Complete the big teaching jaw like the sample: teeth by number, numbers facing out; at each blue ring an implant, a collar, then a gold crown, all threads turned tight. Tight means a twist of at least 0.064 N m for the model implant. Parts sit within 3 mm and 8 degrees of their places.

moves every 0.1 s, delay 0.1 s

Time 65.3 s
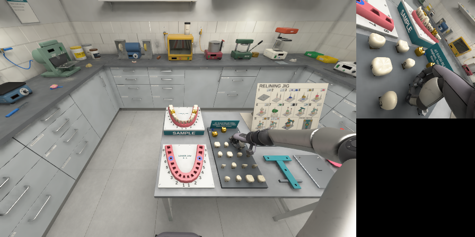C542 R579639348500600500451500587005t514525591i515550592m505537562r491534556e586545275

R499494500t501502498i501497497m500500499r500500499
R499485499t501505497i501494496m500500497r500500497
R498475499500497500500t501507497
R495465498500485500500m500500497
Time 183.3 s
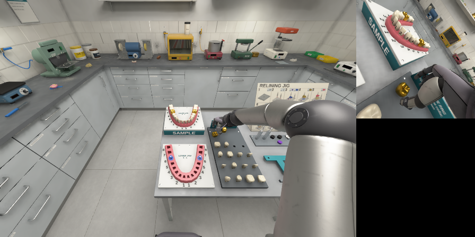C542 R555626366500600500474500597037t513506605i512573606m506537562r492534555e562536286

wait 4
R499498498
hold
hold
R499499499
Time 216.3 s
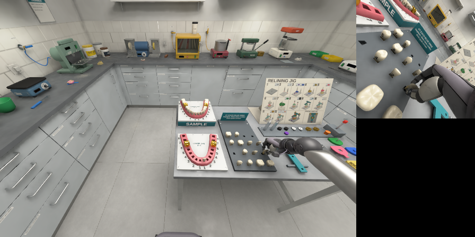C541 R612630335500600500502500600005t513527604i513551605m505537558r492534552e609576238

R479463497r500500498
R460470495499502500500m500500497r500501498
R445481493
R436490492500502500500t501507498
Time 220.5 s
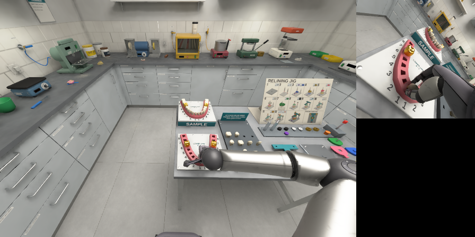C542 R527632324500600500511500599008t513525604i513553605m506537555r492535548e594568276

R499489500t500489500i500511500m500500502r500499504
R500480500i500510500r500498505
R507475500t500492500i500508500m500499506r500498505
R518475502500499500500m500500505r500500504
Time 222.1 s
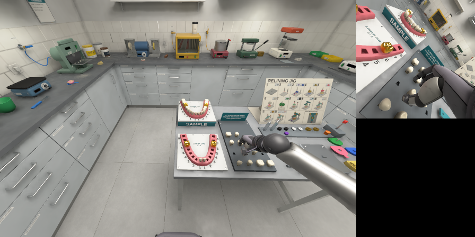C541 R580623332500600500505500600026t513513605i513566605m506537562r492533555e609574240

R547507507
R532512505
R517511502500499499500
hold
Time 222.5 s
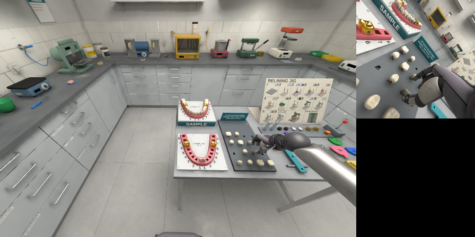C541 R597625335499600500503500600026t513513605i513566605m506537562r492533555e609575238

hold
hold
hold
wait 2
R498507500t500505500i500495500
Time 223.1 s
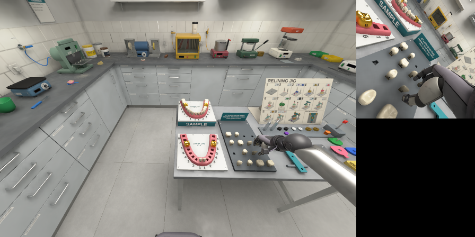C541 R600627335500600500502500600026t513513605i513566605m506537562r492533555e609575238

R498515500
R499519500t500505500
R499519500t500505500i500495500
R499515500t500504500
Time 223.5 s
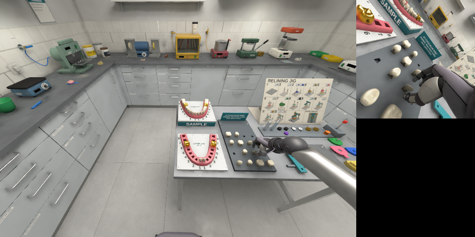C541 R599631335500600500502500600019t513517605i513561605m506537562r492533555e609575239

R499511500t500504500i500496500
R499507500t500504500i500495500
Rt500505500
Rt500505500i500495500
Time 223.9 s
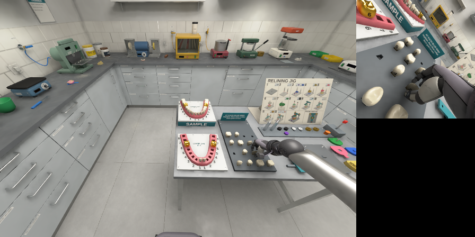C541 R599635335500600500502500600012t513522605i513556605m506537562r492533555e609575240

Rt500505500i500495500
Rt500505500i500495500
Rt500503499i500497499
R499497500t500509497i501492497m500500498r500501499
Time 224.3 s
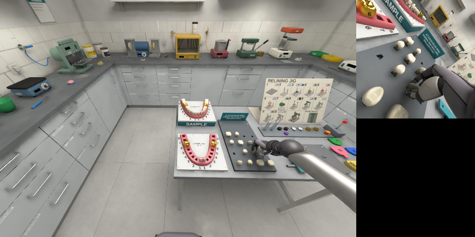C541 R599635335500600500502500600007t513525605i513553606m506537562r492533555e609575240

R499494500t501514495i502487495m500500497r500500497
R499485500i502487495
R499475499t501514495i502486495m500500497r500500498
R498465499500503500500m500500497r500500498
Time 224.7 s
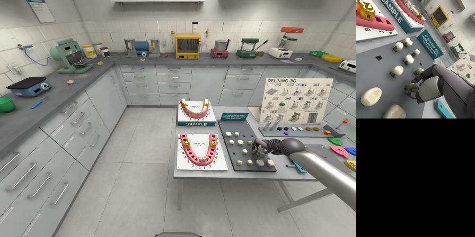C542 R599633335500600500502500600005t513526604i513552605m506537559r492534552e609575239

R493459499500505500500t501510497i502491497r500500498
R476463497500509500500t501506499i501494499m500500497r500500498
R457471495500511500500r500500498
R441483493500512500500r500501498
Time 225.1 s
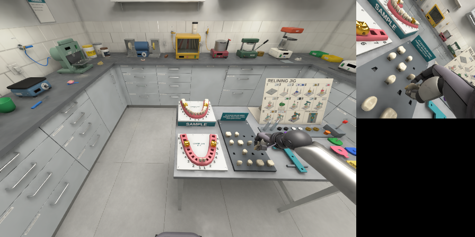C541 R595621335500600500509500600006t513526604i513552605m506537556r492534550e609575238

R433491492500512500500t501508498i501492498m500501499
R430496491500512500500t501510497i501491497m500501498
R429499491500512500500t501511496i502489496r500501499e494487534
R429500491500512500500t501513496i502488496e489487543
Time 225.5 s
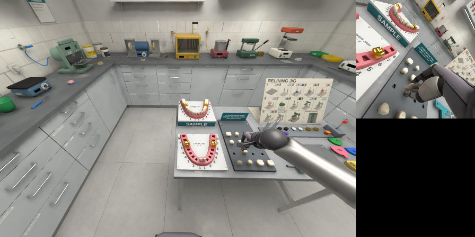C541 R574618332500600500522500598006t513526604i513552605m506538554r492535549e608572243

R429500491500512500500t501514496i502487496
R428500491500511500500i502487495r499501499
R428499491501511501500i502486495
R429499491501511501500m500500499
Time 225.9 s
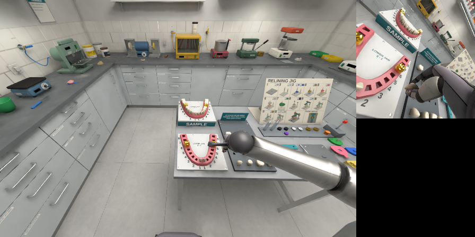C542 R551618329500600499535500594006t513526604i513552605m506538553r491536547e604567259

R430501490500512501500t502514495
R437509491500512500500e452491557
R446518492500512500500
R464526495500509500500
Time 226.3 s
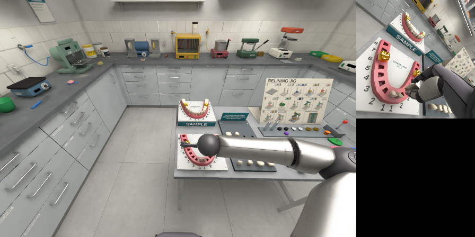C542 R529619327500600500547500588006t513526604i513551605m506538552r491536547e590561279

R481528497500506500500
R493521498
Rt501510497i501491497
Rt500506498i500495498
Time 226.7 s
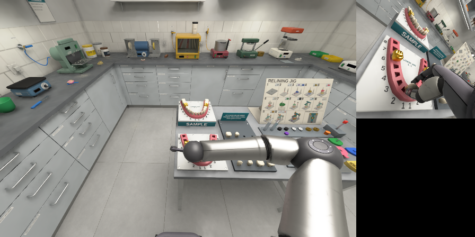C542 R522628326500600500553500585006t513526604i513551605m506538552r491536547e581563288

Rm500500501r500500501
Ri501494498m500500502
Rt501506499r501499501
hold
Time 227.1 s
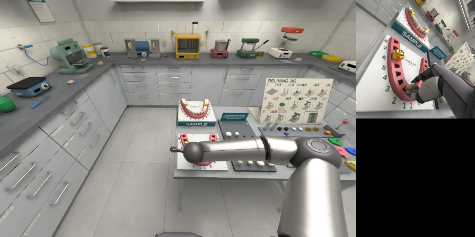C542 R522628326500600500553500585007t513526604i513552605m506538554r491536548e581564288

hold
R499500499
R499501499
R499504499
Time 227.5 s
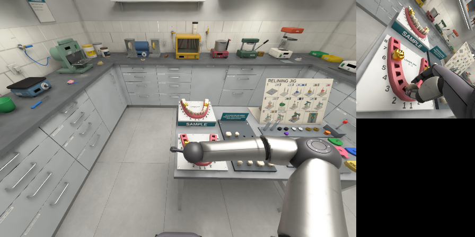C542 R522628325500600500553500585007t513526604i513552605m506538554r492535548e581564288

R499508499
R499511500
R500511500
R500508500
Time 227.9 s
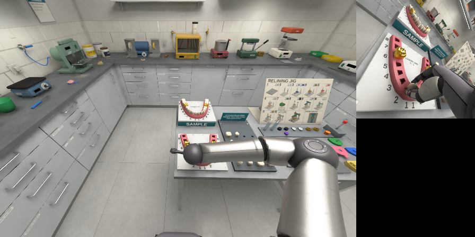C542 R522631325500600500553500585007t513526604i513552605m506538554r492535548e581565288

hold
hold
hold
hold
R499499500t500503499i500497499
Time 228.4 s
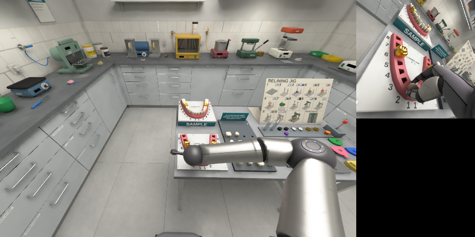C542 R523633325500600500553500585007t513526604i513552605m506538554r492535548e580565289

R499498500t500501500i500499500
Rt500498500i500502500
Rt500497500i500503500
Rt500496500i500504500
R499498499t500492500i500508500m500500502r500499502
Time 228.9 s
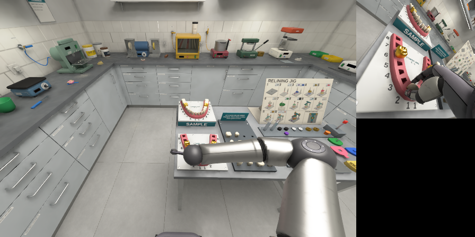C542 R523632326500600500553500585010t513523605i513555605m506538554r492535548e580565289

R499489499t500490500i500510500m500499504r500499504
R501479500m500499506r500499505e505494495
R510474503500497500500i500505500m499499505r500499505
R523475506500495500500m499500504
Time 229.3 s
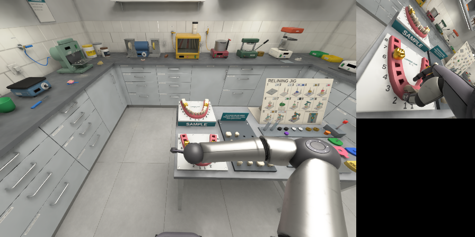C542 R523628326500600500553500585024t513514605i513564605m506537559r492534552e581564288

R541483511500492500500
R556491514500490500500
R565496517500489500500r500500501
R569498518501489500500
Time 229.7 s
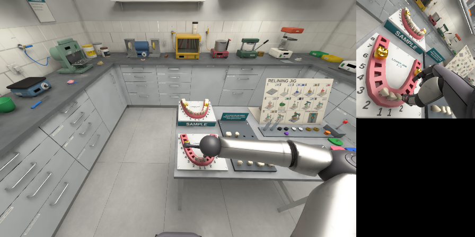C542 R537623330500600499545501589026t513513605i513566605m505537562r492534555e591563278

R569499518501489500500e533516446
R569500518500489500500e526518451
R569500518500488499500
R570499518500488499500
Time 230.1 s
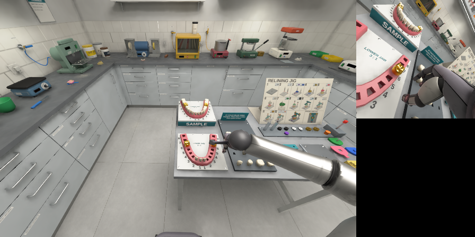C541 R560623336499600499533501594026t513513605i513566605m505537562r492534556e603567261

R570499518501488499500
R570499519501489500500
R570499519501489500500
R569499519501489499500
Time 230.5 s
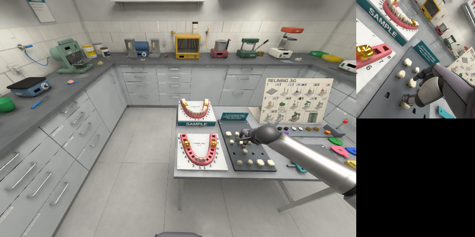C541 R583623342499600499520501598026t513513605i513566605m505537562r492534556e607570250

R568500518501489499500
R564501517501489499500
R551507513500490499500
R536511509500492499500
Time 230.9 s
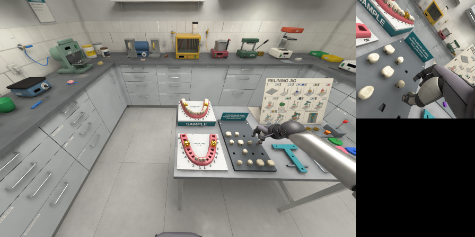C542 R605623348499600500508501600026t513513605i513566605m505537562r492534556e607571250

R519510505
hold
R502502501501499499500
R500500500
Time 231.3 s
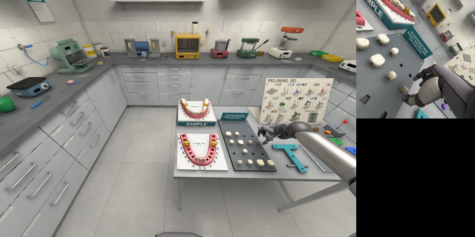C542 R612626350500600500503500600026t513513605i513566605m505537562r492534556e606571254

hold
hold
hold
R498507499t500505500i500495500
R498514499
